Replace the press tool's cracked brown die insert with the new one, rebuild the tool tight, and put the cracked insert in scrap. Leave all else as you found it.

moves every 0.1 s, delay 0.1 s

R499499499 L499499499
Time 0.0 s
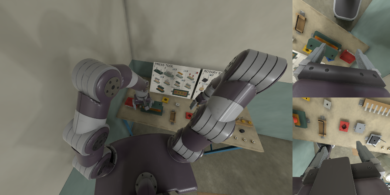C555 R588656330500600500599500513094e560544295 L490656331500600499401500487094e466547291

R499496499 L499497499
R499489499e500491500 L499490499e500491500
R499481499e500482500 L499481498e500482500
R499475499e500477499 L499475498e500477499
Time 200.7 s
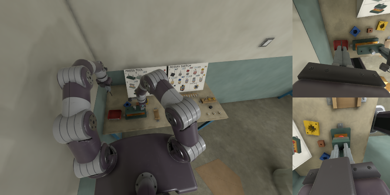C555 R487695352500600500543500410018e506578319 L423658372500600500598500481004e434566311

R501499499500444500500
R501499499500443501500
R501499499500444501500
R501499499501444500500
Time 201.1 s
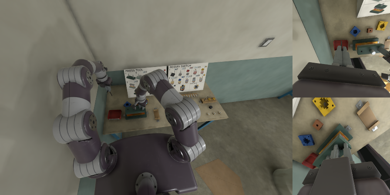C555 R488695352499600500596500471018e507578319 L423658372500600500598500481004e434566311

R501500499501444500500
R501500499500443500500
R501499499500443500500
R501499499500444500500
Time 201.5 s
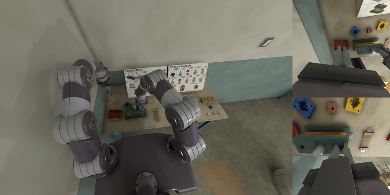C555 R488695352500600500585500552018e507578319 L423658372500600500598500481004e434566312

R501499499500444500500
R500499499500444500500
R500499499500443500500
R501499499500443500500
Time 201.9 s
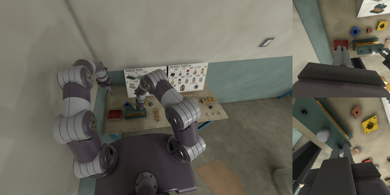C555 R487695352500600500520500598018e506579319 L423658372500600500598500481004e434566311

R501499499500444501500
R501499499500444501500
R501499499500443500500
R501499499501443500500
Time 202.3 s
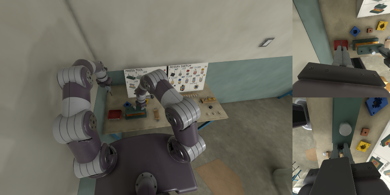C555 R488695352500600499441501581018e506578319 L423658372500600500598500481004e434566311

R500500499501443501500
R501500499500444501500
R501499499500444500500
R501499500500448500500
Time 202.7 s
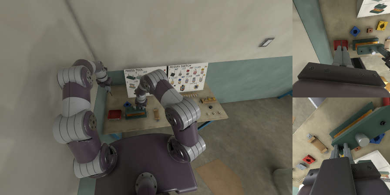C555 R488695352500600500401500510018e506578319 L423658372500600500598500481004e434566311

R500499500500467500500
R501499499500487501500
hold
R501499499500500500482
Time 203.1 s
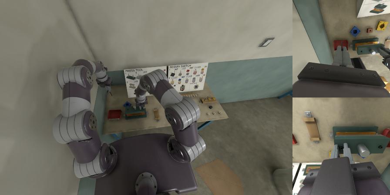C555 R488695352500600500405500470018e507578319 L423658372500600500598500481004e434566311

hold
hold
hold
R501500499500504500500
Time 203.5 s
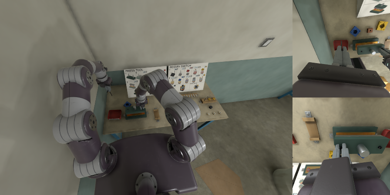C555 R488695352500600500405500470009e507578319 L423658372500600500598500481004e434566312

R501500499500524500500
R501500499500544500500
R501499499500555500500
R501499499500557499500
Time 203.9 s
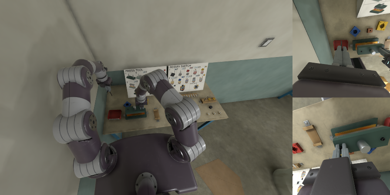C555 R487695352500600500401500513009e506578319 L423658372500600500598500481004e434566312

R501499499500557499500
R501499499500556499500
R501499499500556500500
R501499499500556500500
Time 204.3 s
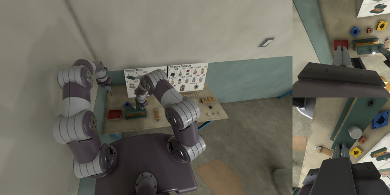C555 R488695352500600500443500582009e506578319 L423658372500600500598500481004e434566311

R501499499500556500500
R501499499500557500500
R501499499500556500500
R501499500500556500500
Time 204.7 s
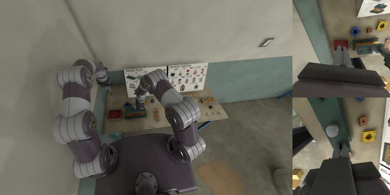C555 R488695352500600500523500597009e506578319 L423658372500600500598500481004e434566311

R501499500499557500500e501503499 Le500500501
R501499500499557500500
R501499500500556500500
R501499500500557499500
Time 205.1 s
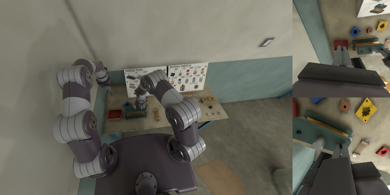C555 R488695352499600499587501549009e507579319 L423658372500600500598500481004e434566312

R501499500500557499500
R501499500500556500500
R501499500501556500500
R501499500501556500500
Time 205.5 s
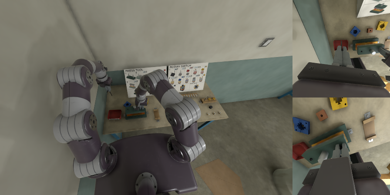C555 R488695352500600499595500468009e507579319 L423658372500600500598500481004e434566312

R501499500500557500500
R501499500500557500500
R501499500500556500500
R502499500500557499500
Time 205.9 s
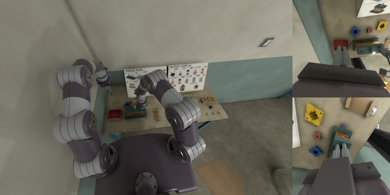C555 R487695352500600500531500405009e507578319 L423658372500600500598500481004e434566312

R502499500500557499500
R502499500500557499500
R501499500501556500500
R501499499501552500500
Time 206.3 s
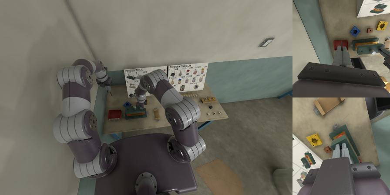C555 R488695352500600499459499409009e507578320 L423658372500600500598500481004e434566312

R501499499500534500500
R502499499500513500510
hold
R501499499
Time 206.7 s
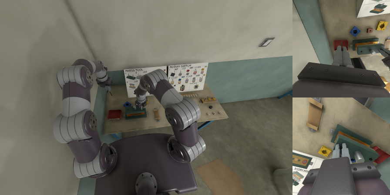C555 R488695352500600500426500432019e507578319 L423658372500600500598500481004e434566312

hold
hold
hold
R501499499500477500500
R501499499500453500500
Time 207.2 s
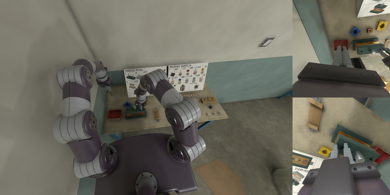C555 R488695352500600500429500429019e507578319 L423658372500600500598500481004e434566312

R501499499500444500500
R501500499500443500500
R500500499500444500500
R500499499500444501500
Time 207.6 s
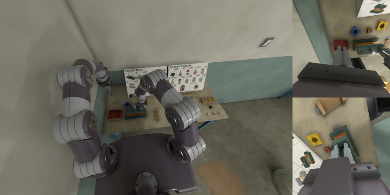C555 R488695352500600500503500400019e506578319 L423658372500600500598500481004e434566312

R501499499500443501500
R501499499500443501500
R501499499501444500500
R501499499501444500500
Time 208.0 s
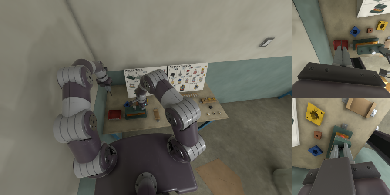C555 R488695352500600500576500435019e506578319 L423658372500600500598500481004e434566312

R501499499500443500500
R500499499500444500500
R500499499500444500500
R501499499500443500500
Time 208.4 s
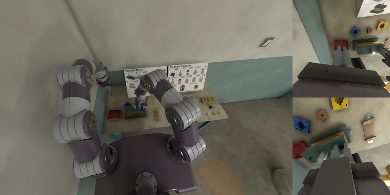C555 R487695352500600500599500512019e506578319 L423658372500600500598500481004e434566312

R501499499500443500500
R501500499500444500500
R501500499500443500500
R501499499500444500500
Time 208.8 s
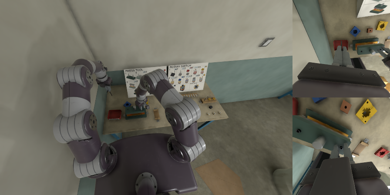C555 R488695352500600500549500587019e506578319 L423658372500600500598500481004e434566312

R500499499500443501500
R500499499500443501500
R501499500501443500500
R501499499501443500500
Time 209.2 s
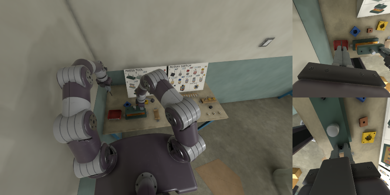C555 R488695352500600499478501598019e507578319 L423658372500600500598500481004e434566312

R501499499500444500500
R501499499500444500500
R501499499500444501500
R501499499500443501500
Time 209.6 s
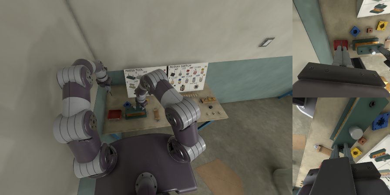C555 R488695352500600499409500540019e506578319 L423658372500600500598500481004e434566312

R501500499501443500500
R500500499501448500500
R500499499500466500500
hold
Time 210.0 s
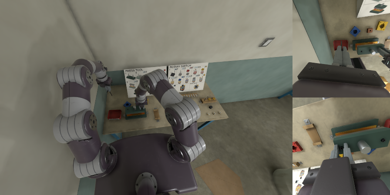C555 R487695352500600500403500475019e506578319 L423658372500600500598500481004e434566312

hold
R501499499500501501481
hold
R501499499500500500500
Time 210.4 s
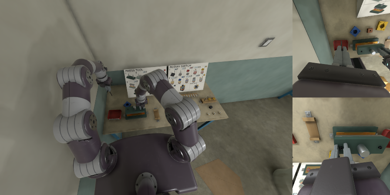C555 R487695352500600500404500470009e506578319 L423658372500600500598500481004e434566312

hold
R501499499500504500500
R501499499500523500500
R501499499500544500500
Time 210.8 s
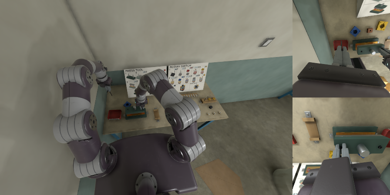C555 R487695352500600500403500476009e506578319 L423658372500600500598500481004e434566312

R501499499500554500500
R501499499500556500500
R501499499500557500500
R501499499500557499500
